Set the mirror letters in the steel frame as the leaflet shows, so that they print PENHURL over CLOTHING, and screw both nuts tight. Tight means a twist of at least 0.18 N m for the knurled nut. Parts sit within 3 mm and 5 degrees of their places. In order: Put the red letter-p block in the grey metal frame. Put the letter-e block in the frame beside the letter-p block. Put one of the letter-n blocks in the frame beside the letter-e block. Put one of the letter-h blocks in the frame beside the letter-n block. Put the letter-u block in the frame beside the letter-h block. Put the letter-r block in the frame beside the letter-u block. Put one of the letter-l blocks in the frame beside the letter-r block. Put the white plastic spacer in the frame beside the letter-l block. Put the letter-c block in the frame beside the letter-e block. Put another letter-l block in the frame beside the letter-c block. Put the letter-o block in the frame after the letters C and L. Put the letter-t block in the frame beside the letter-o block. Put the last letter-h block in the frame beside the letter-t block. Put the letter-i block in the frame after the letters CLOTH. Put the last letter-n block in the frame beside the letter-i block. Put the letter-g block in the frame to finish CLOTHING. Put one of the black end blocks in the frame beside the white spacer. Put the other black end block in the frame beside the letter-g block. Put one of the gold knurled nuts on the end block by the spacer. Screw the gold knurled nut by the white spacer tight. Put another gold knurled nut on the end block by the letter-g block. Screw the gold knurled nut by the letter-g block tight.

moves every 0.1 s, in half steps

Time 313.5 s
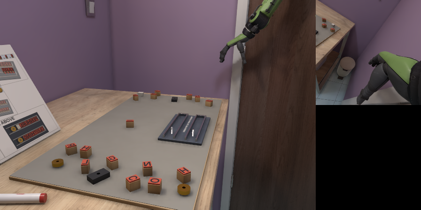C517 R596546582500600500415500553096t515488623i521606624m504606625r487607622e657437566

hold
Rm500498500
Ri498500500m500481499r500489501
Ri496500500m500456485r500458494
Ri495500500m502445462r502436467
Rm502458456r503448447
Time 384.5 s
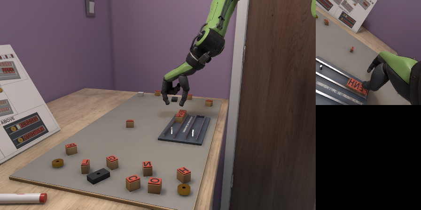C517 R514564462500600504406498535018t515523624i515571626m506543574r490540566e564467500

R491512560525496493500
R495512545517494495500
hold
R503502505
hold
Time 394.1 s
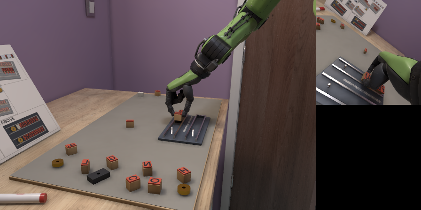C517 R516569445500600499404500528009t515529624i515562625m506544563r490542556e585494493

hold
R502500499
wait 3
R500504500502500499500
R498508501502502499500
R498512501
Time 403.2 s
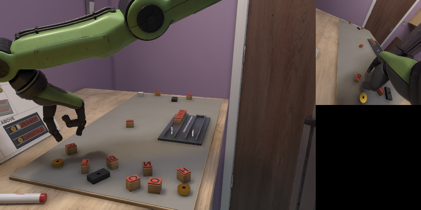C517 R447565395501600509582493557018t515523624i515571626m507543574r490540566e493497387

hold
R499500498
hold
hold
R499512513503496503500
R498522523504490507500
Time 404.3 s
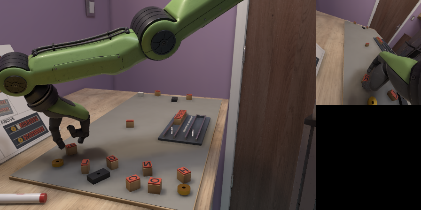C517 R446573400490598514579499561017t515524624i515570626m507543574r490540566e499507392

R500512500498500501500t500504500i500494500
Rt500504500i500494500
Rt500504500i500494500
R500500500t499500500i500498499
Rt500507498i501491497m500500499r500500499
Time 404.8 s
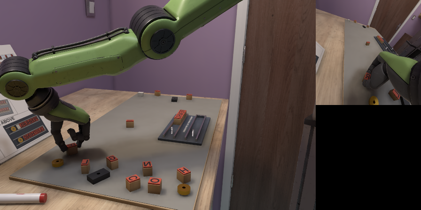C517 R446575400490599514579499561011t515528625i515564626m507543574r490540566e498507392

Rt501515495i502484494m500500497r500500497
Rt502520493i503481493
Rm500500497r500500497
Rt502519494i503481493m500500497r500500497
Rm500500497
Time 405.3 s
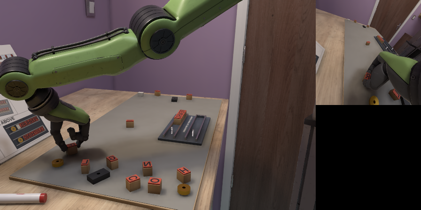C517 R446575400490599514579500561009t515529624i515562625m507543570r490540562e498507392

R499498498m500500497r500500497
hold
Rm500500497r500501497
hold
Rm500500497r500501498
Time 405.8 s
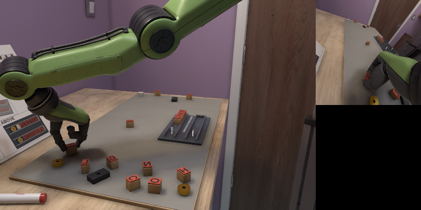C517 R446575400490599514579500561009t515529624i515562625m507544566r490541558e498507391

R500494500
R500482500502500499500m500501498r500501499
R500470500500502494500
R496460501497504488500
R488456507491500488500
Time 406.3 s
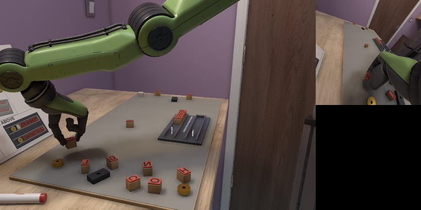C517 R446569400494599513580497560009t515529624i515562625m507545564r490542556e497504392

R473460515488486493500
R465468524488474501500
R463476524491468506500
R467482523494464510500
R472484520497462511500
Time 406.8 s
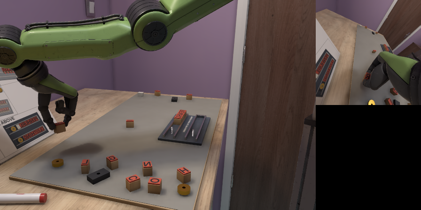C517 R437562404492600503565503576009t515529624i515562625m507545564r490542556e496504398

R479486516501462512500
R485488514503462512500
R493492512503462510500
R499494511505462509500
R505496509506462509500
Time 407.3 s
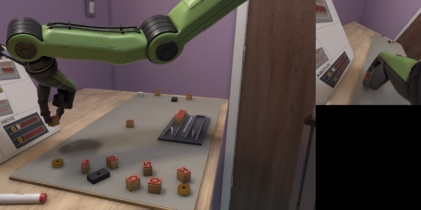C517 R434559408482598500535506593009t515529624i515562625m507545564r490542556e503512409

R512500507509464510500
R519502507509464510500
R525506508509464510500
R529508507509464510500
R533508508509464510500
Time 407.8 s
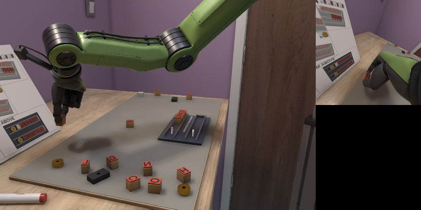C517 R438560410473596500503500600009t515529624i515562625m507545564r490542556e513519423

R537508507508462508500
R541508506508462508500
R545508505508464508500
R547506504506464509500
R547504504506462507500
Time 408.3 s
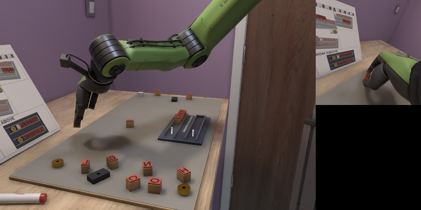C517 R449561412466594498470492595009t515529624i515562625m507545564r490542556e525519442

R546502502505462505500
R545502498505462503500
R547500496503462503500
R546500494502460501500
R545498492504460499500
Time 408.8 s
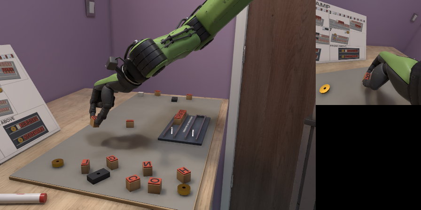C517 R460561412464593489440486579009t515529624i515562625m507545564r490542556e531507459

R543500491505462497500
R540500487505462495500
R540502485504462493500
R539502483506462490500
R539504481505464488500
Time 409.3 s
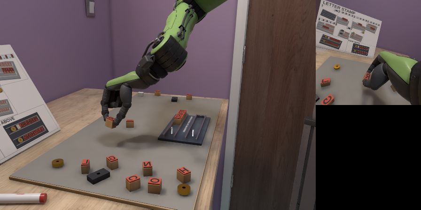C517 R471561409474595483416487553009t515529624i515562625m507545564r490542556e525487467

R539504481507464488500
R539508481508464485500
R540510481508464485500
R539510481508468485500
R533510485507474486500
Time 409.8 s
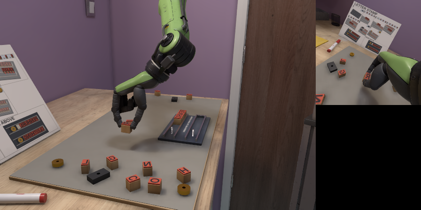C517 R481562404491598484403495524009t515529624i515562625m507545564r490542556e514472464

R525508491504482491500
R511506495503492495500
R504502501
R501500502
hold
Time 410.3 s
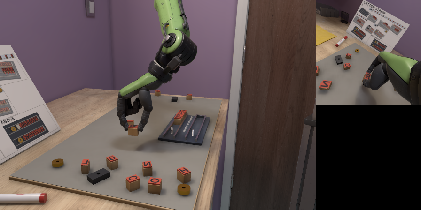C517 R484564403496599485401498516009t515529624i515562625m507545564r490542556e510468461

hold
B500500496
B500500486
B500500476
B500500476
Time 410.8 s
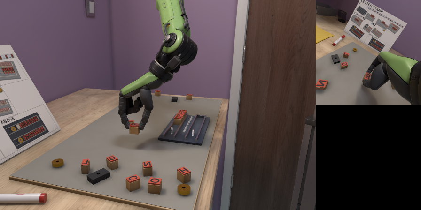C517 R485564407496599486402499519009t515529624i515562625m507545564r490542556e513467464

B498500486
B489500493
B474500492
B458500486
B448501481
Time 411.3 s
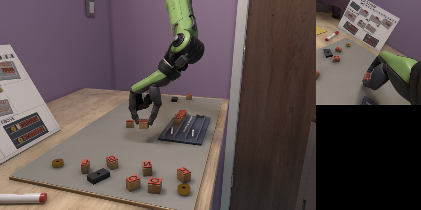C517 R493564417496599486403499523009t515529624i515562625m507545564r490542556e524467474

B444501478
B447501480
B457501485
B471500490
hold
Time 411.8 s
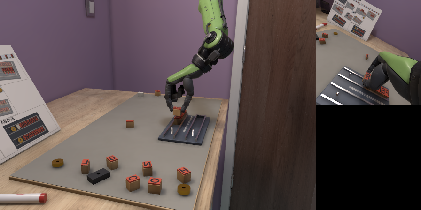C517 R516563441494599486405498530009t515529624i515562625m507545564r490542556e549468495

hold
hold
hold
hold
hold
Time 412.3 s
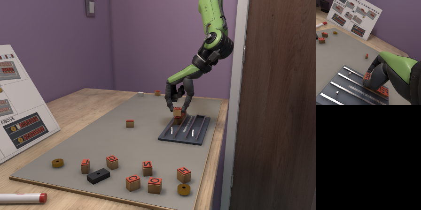C517 R515564441494599486405499530009t515529624i515562625m507545564r490542556e549467495

hold
hold
hold
R498504501
R497508503499500502500e541534522
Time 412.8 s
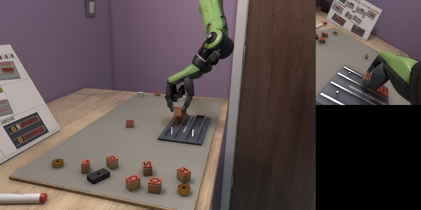C517 R515564441494599486405498530009t515529624i515562625m507545564r490542556e549467495

R497514503497500503500e573562534
R498518501e585574531
R499518498e567564517
R499516496e550552509
R497512497e532534504
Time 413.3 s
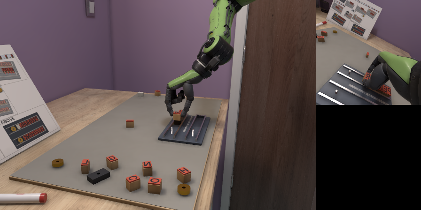C517 R515568441493599485404498529009t515529624i515562625m507545564r490542556e565482501

R498508499498500501500e519520501
Re508508500
Rt503519494i503482494m500501499r500501499
hold
R499500498
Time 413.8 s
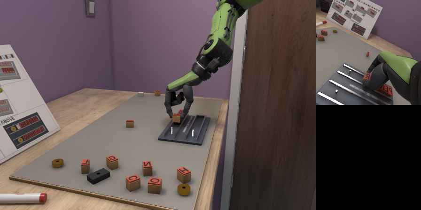C517 R515569441493598484404498530010t515529624i515562625m507545563r490543556e567485501

hold
hold
hold
hold
R501502502
R501506504499500498500
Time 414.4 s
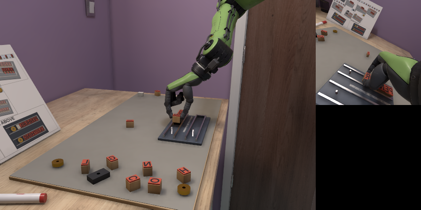C517 R515569441493598484404498530010t516529624i515562625m507546563r490543555e568485501

R503510503
R502512501
R500512500
R500512500
R501510502
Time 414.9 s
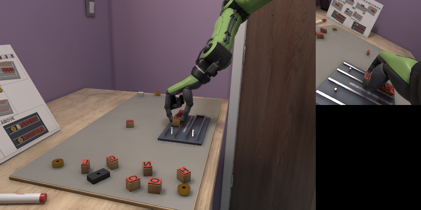C517 R515573442494598484404499529009t516530624i515563625m507546563r490543555e571489501

R501506504
hold
R503500503502500499500
hold
hold
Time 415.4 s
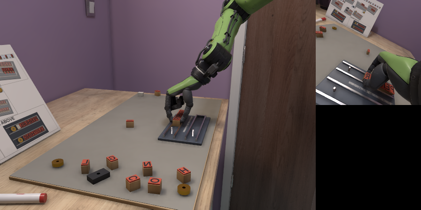C517 R515573442494599484404499529009t516530624i515563625m507546563r490543555e572490501

Rt501514496i503485495
Rt500505499i501495499
Rt500499500i500501500
Rt500498500i499502500
Rt500497500i499503500
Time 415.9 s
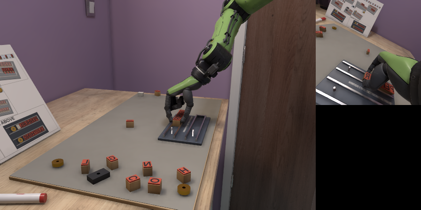C517 R515573443494599484404499530013t516527624i515565626m507546563r490543555e572490501

Rt500496500i500504500
Rt500495500i500505499m500498504r500498504
Rt499498500m500498507r500497506
Ri500502500m499499508r500498508
Rt499500500m499500506
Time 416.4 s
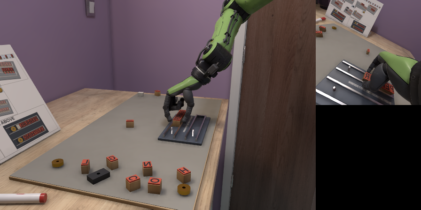C517 R515573443494599484404499530018t515524624i515571625m506544570r490540562e572489501

R499498498m500500505r500500504
R499490498m500500502r500500503
R498480499m500500502
R494472500499504502500t500500501
R488466501499510504500
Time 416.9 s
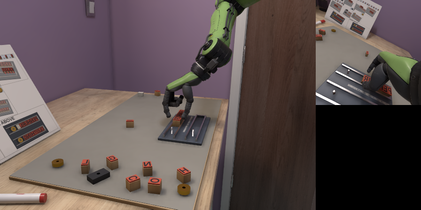C517 R514569442493598484405498531019t515523624i515571626m506543574r490540566e566483501

R478470510500522508500
R468476519500530515500
R461480525500536516500
R457482526500538516500
R451484527500538515500
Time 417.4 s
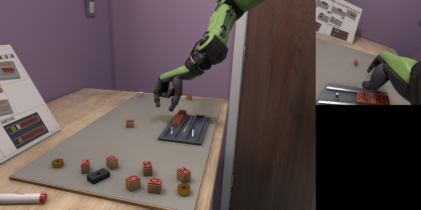C517 R505563448477597488419488557018t515524625i515571626m506543574r490540566e566487499

R447486527500538515500
R445488527499538513500
R445492527499538511500
R447496527498540509500
R449498526497540505500
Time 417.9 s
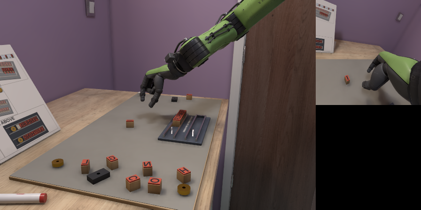C517 R491562455466594497444483581018t515524625i515571626m506543574r490540566e569503492

R454502523497540503500
R460504521496540501500
R465506518496540499500
R471506516495540497500
R477506514495540497500
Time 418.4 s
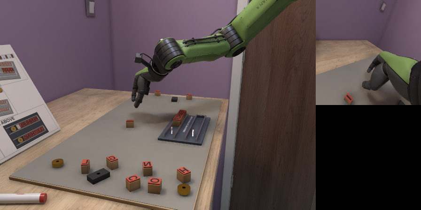C517 R481563459467594505476487596018t515524625i515571626m506543574r490540566e563516478

R481506513495538497500
R483506513495538497500
R484504510495540497500
R488504509495540497500
R488502507495540497500
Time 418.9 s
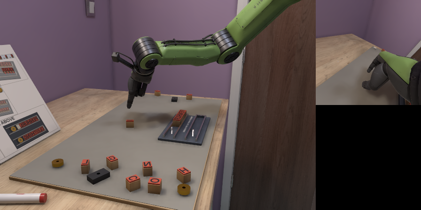C517 R477565462473596510511493599018t515524625i515571626m506543574r490540566e555520466

R489502507495540497500
R491500505495538497500
R494500502497532497500
R496500499497526497500
R498498499498516499500
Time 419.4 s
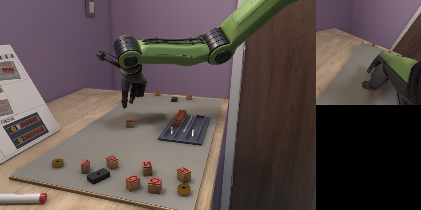C517 R475565463479597513539496592018t515524625i515571626m506543574r490540566e546519456

R500498500
hold
hold
hold
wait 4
B500500503
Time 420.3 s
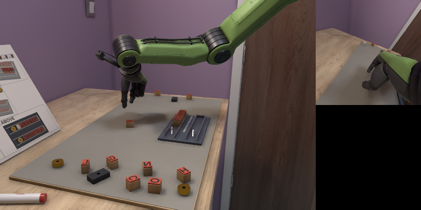C517 R475565463479597513539496592018t515524625i515571626m506543574r490540566e545519456

B500500513
B500500529
B500500545
R501498496 B500500557
B500500567
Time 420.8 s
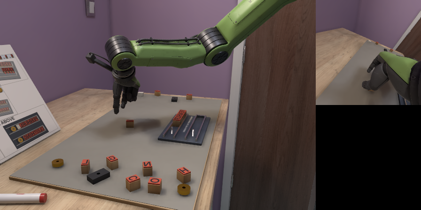C517 R469565444478597511529496596018t515524625i515571626m506543574r490540566e540519445

B500500573
R502500499 B500500576
B500500576
B501500572
B501500565
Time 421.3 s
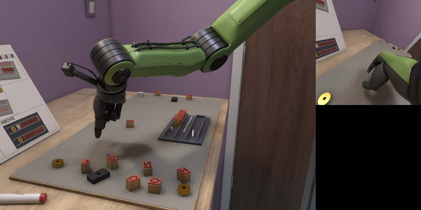C517 R464565399476597505503496600018t515524625i515571626m506543574r490540566e532519418

B501500555
B500500542
R499500502 B500500527
hold
R499500502500500500500
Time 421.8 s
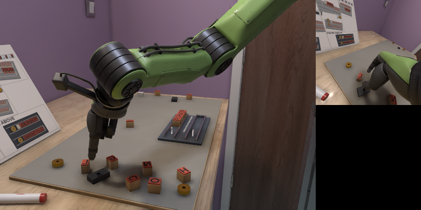C517 R466565376475597501489496599018t515524625i515571626m506543574r490540566e530519404

hold
hold
hold
hold
R487510506
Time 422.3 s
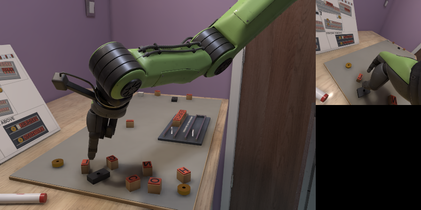C517 R466565376475597502490496599018t515524625i515571626m506543574r490540566e530519404

R474522513498502501500
R473528514498502499500
R480530510
R491528505498500499500
R499524502t500505500i500495500
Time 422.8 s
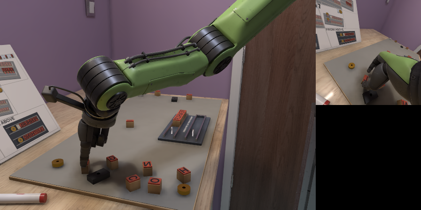C517 R460572379477597500491497600018t515524625i515571626m506543574r490540566e530518402

R500518500498500501500t500506500
R500512500t500506500i500494500
Rt500506500i500494500
Rt500501500i500494500
Rt500506498i500495498
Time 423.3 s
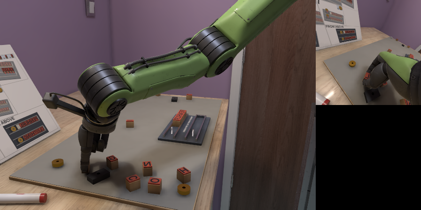C517 R460575379476597499491499600010t515529625i515565626m506543574r490540566e530518401

Rt501513496i501488496m500500498r500500497
Rt502522492i503482493m500500497
Ri503481494r500500497
Rt502521493i503480493m500500497r500500497
Rm500500497
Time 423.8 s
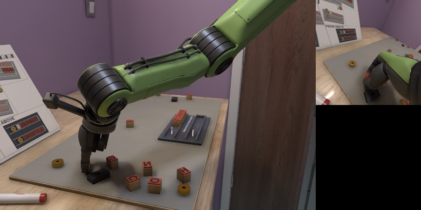C517 R460575379476597499491499600008t515531624i515564625m506544571r490541562e530518401

Rm500500497r500500497
R501500498500500500500m500500497r500501497
hold
Rm500500497r500501497
R500500500
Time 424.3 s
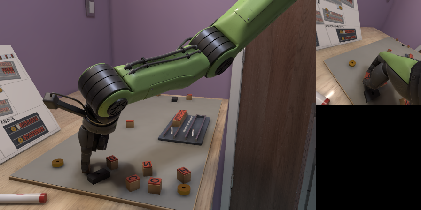C517 R461575379476597499491499600008t515531624i515564625m506544567r490542558e530518401

Rm500500497r500501498
R500492500
R500480500502500501500
R500462500502498501500m500501499r500501499
R501448498505492503500
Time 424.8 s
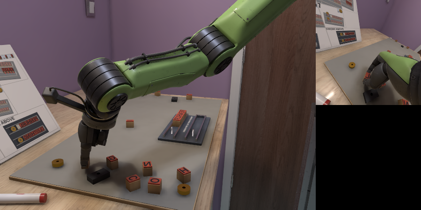C517 R461571379476597500490497599008t515531624i515564625m507544564r490543556e529518402

R503452497505484505500
R508472498504472507500
R512488497504464507500
R514494496502462508500
R515494496502462508500
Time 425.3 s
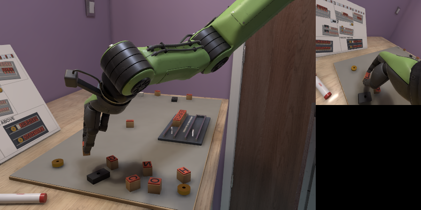C517 R462564378470595497467493594008t515531624i515564625m507545563r490543555e531518413

R517494495502462508500
R519494495502462508500
R524496496502462508500
R528494497502462508500
R534494495503462505500
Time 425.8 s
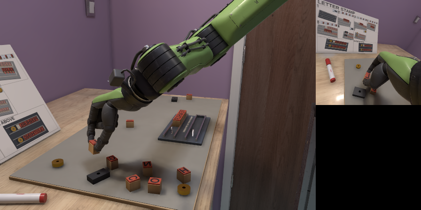C517 R468562377466593488438487577008t515531624i515564625m507545563r490543555e533516429

R544496494503462503500
R554498494502460501500
R564498493502460499500
R571498495501462498500
R576498496501462496500
